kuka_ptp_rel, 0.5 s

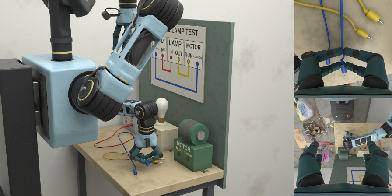R joints 145 14 -90 90 144 -102 -8, 285 15 477, 0 0 -100, 0 100 0, 112, tips 19 -66 131, 19 66 131, -19 66 131, -19 -66 131. L joints 49 27 -75 109 -129 100 54, 380 66 25, 4 8 -100, 94 -35 1, 0, tips 19 7 108, 19 -7 108, -19 -11 106, -19 10 107. Torso joints 751. Base. Camera -307 -1123 635, 49 84 -25, 86 -50 0

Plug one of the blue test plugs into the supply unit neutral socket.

L: PTP_REL {A1 2.25, A2 -1.08, A3 1.92, A4 -1.80, A5 2.23, A6 1.67, A7 -1.02}
